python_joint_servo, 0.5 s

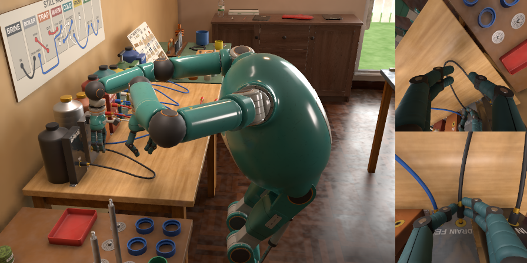R joints 112 17 -74 43 87 -86 -39, 619 39 69, 3 1 -100, 2 100 1, 7, tips 0 -14 145, 12 9 147, -12 11 147. L joints 102 79 -66 127 98 -85 -67, 419 195 149, 6 -6 -100, 75 66 0, 26, tips 0 22 146, 12 -21 147, -12 -21 147. Torso joints 407. Base. Camera 137 1363 821, 7 -89 -45, -100 -7 -2
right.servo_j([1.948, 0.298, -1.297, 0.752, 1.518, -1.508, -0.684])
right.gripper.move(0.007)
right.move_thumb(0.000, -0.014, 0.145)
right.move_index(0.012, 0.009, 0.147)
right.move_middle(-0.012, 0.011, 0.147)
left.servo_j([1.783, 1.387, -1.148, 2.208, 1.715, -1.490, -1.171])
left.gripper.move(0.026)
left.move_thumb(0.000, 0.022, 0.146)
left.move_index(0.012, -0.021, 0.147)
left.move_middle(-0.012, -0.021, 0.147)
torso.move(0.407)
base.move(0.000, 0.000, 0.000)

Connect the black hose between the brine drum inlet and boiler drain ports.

right.servo_j([1.954, 0.267, -1.291, 0.663, 1.516, -1.501, -0.744])
right.gripper.move(0.000)
right.move_thumb(0.000, 0.011, 0.132)
right.move_index(0.012, -0.012, 0.137)
right.move_middle(-0.012, -0.009, 0.137)
left.servo_j([1.782, 1.386, -1.148, 2.206, 1.715, -1.490, -1.172])
left.move_index(0.012, -0.022, 0.146)
left.move_middle(-0.012, -0.022, 0.146)
